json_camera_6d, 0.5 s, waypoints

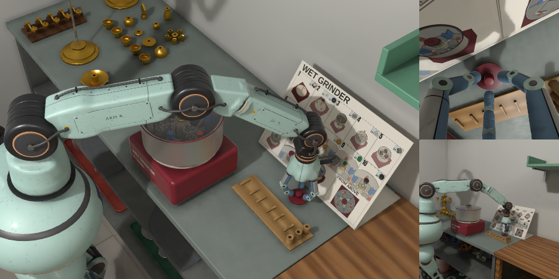R 260 148 1691, 0 69 73, -34 68 -64, 32, tips 0 -24 146, 21 12 147, -22 12 146. Base. Camera 1365, 0 -69 -73
{"arm": {"position": [0.260, 0.148, 1.691], "rotation": [0.940, 0.247, -0.235, -0.341, 0.685, -0.644], "gripper": 0.032, "thumb": [0.000, -0.024, 0.146], "index": [0.021, 0.012, 0.147], "middle": [-0.022, 0.012, 0.146]}, "base": [0.000, 0.000, 0.000]}

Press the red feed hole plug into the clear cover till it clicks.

{"arm": {"position": [0.260, 0.155, 1.698], "rotation": [0.940, 0.246, -0.236, -0.341, 0.685, -0.644], "gripper": 0.017, "thumb": [0.000, -0.016, 0.145], "index": [0.011, 0.006, 0.143], "middle": [-0.012, 0.007, 0.143]}, "base": [0.000, 0.000, 0.000]}
